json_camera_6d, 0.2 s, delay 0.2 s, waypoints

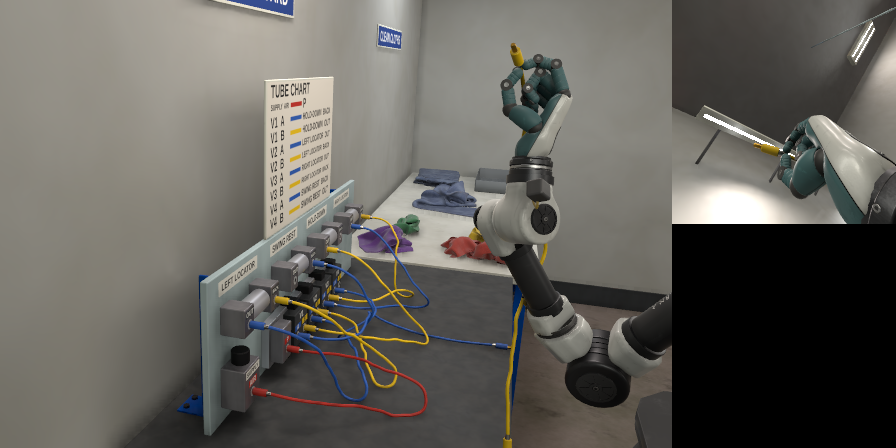R 256 -228 850, -53 -84 13, 83 -54 -14, 0, tips 15 44 106, 18 60 109, 7 45 63, -10 43 57, -22 41 52. Base. Camera 1510, 3 -96 -26
{"arm": {"position": [0.256, -0.228, 0.850], "rotation": [-0.187, -0.032, -0.982, 0.828, -0.543, -0.140], "gripper": 0.000, "thumb": [0.015, 0.044, 0.106], "index": [0.018, 0.060, 0.109], "middle": [0.007, 0.045, 0.063], "ring": [-0.010, 0.043, 0.057], "little": [-0.022, 0.041, 0.052]}, "base": [0.000, 0.000, 0.000]}

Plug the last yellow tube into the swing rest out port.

{"arm": {"position": [0.257, -0.228, 0.853], "rotation": [-0.189, -0.034, -0.981, 0.827, -0.545, -0.140], "gripper": 0.000, "thumb": [0.022, 0.067, 0.087], "index": [0.024, 0.036, 0.090], "middle": [0.007, 0.045, 0.064], "ring": [-0.011, 0.043, 0.057], "little": [-0.021, 0.041, 0.053]}, "base": [-0.005, -0.077, 0.100]}
